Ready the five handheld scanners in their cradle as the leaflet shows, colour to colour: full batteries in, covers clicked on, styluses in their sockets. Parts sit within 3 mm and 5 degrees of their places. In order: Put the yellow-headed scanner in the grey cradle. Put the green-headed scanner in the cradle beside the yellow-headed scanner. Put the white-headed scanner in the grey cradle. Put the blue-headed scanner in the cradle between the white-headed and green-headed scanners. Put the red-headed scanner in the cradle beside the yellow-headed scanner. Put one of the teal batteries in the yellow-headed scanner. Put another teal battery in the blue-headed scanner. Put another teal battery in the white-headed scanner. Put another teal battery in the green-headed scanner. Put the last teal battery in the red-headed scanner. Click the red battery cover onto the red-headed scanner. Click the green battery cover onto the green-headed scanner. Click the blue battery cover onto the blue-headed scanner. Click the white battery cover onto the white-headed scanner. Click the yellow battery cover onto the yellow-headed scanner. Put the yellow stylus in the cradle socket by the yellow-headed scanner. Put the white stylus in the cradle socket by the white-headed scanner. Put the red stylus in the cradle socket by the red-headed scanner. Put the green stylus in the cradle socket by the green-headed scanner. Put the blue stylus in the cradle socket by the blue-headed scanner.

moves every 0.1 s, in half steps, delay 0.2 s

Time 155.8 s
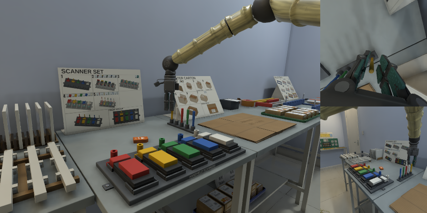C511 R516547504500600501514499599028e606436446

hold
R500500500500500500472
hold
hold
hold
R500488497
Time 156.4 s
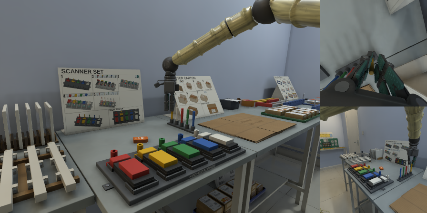C511 R516548504500600500514500599011e606436446

R500468497
R496458492
R493464480
R486474459
R476484432500500500500e501470488
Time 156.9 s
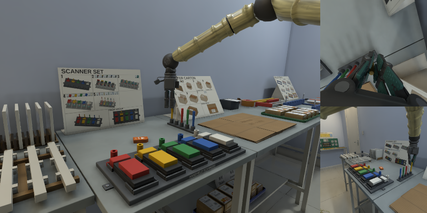C511 R515541503500600501514499599011e608432444

R470488410e498468486
R469490402e490464483
R467492400e486466482
R467494400e480470483
R466494402e476470482
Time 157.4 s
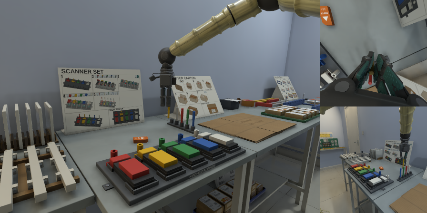C511 R509538484500600501514499599011e607424441

R466494402e474470481
R465494399e471470478
R467494400e468472476
R467494400e465474476
R467494400
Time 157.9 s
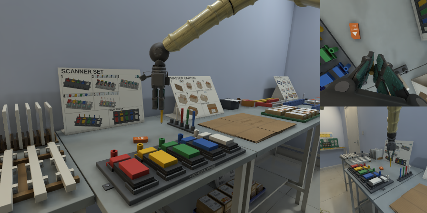C511 R499536454500600501514499599011e597413434

R467494400
R467494400
R466494402e459480472
R466494402
R468498406497500500500
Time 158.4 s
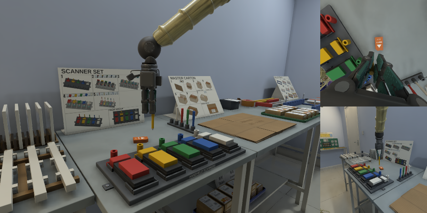C511 R490535429500600501514499599011e587407427

R470500413
R479506432e464494478
R487514460e476502492
R495514484e487506500
R498508496
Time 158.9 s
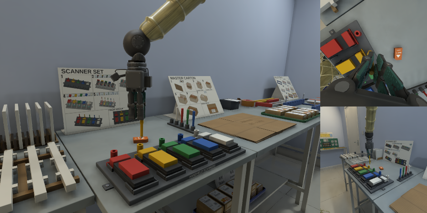C511 R482535405500600501514500599011e575402418

R498502499
hold
hold
R502500501
hold
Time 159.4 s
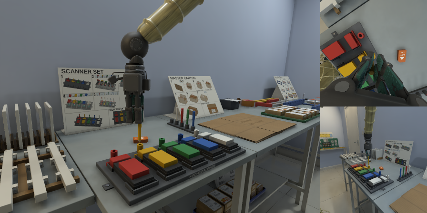C511 R481537403500600500514500599011e572403418

hold
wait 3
R503500500
hold
hold
hold
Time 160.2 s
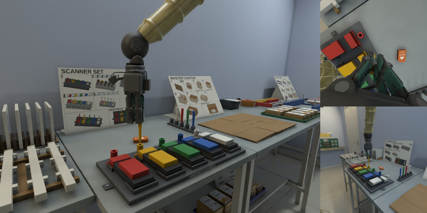C511 R482537403500600500514500599011e573403418

R500502500
R500508500
R500510500
R500512500502498501500
R500512500
R498516499500500500500
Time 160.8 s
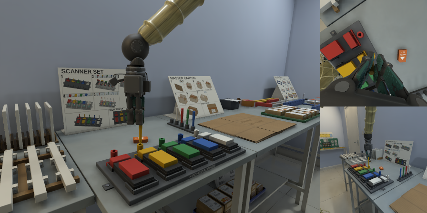C511 R482539403500600500514500599011e572404418

R498520499
R500522500
R500522500
R501518498
R501514498
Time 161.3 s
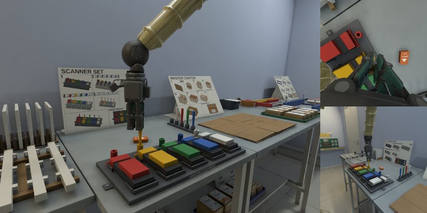C511 R482544403499600500513500599011e569406418

R500508500
hold
R500502500
hold
hold
R500502500500500500515
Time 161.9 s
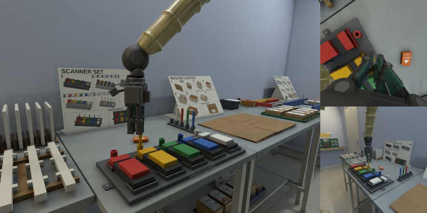C511 R482547403499600500513500599011e568407418

hold
hold
hold
R498486499e509496502
R498464499e520486500
R504450508e532478501
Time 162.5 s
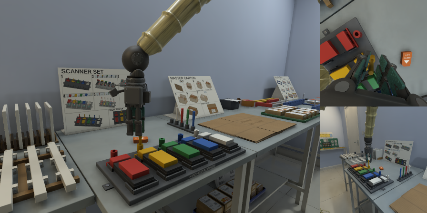C511 R482547403500600500513500599026e568407419

R510448520e541480506
R519456544500500500503e551488515
R532472574e561500528
R542488594e565512536
R541498598e558520536
